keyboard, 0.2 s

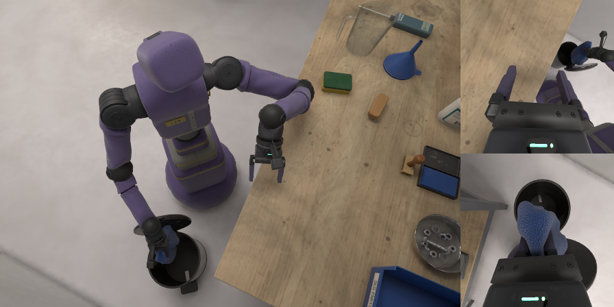R -274 1146 30, 8 88 -48, -99 0 -15, 16. L 91 744 218, -4 74 -67, -100 0 7, 68. Camera 1723, -1 93 36, 100 1 0

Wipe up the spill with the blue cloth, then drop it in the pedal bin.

R> x8
